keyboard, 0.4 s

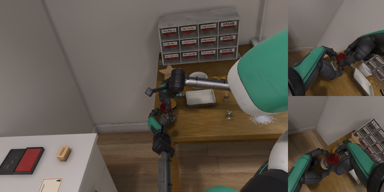R -13 685 776, -1 100 1, -31 -1 95, 36, tips 27 19 124, 22 73 125, 4 68 124, -10 43 55, -22 41 51. L -23 724 766, 53 27 80, 83 1 -56, 46, tips 17 -16 125, 24 -77 125, 5 -77 124, -10 -42 56, -22 -42 51. Camera 771, -10 62 78, 99 16 0

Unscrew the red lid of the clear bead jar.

R> s1 q4 x15 thumb -4 -1 0 middle 0 -1 -1 L> x15 thumb -2 -1 -1 middle 0 -1 0 ring 0 -1 -1
